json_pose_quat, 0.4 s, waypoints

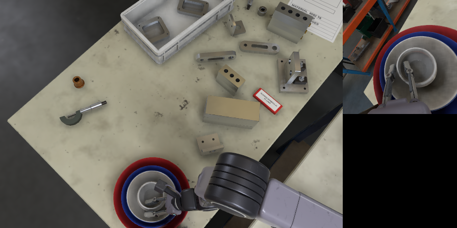R 407 253 968, 44 60 -67, 69 -70 -17, 20. Camera 331 234 1860, 25 -23 -94, -70 -72 -1
{"arm": {"position": [0.407, 0.253, 0.968], "rotation": [0.224, -0.857, -0.316, -0.340], "gripper": 0.020}}

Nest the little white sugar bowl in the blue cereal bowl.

{"arm": {"position": [0.407, 0.251, 0.976], "rotation": [0.223, -0.857, -0.317, -0.340], "gripper": 0.024}}
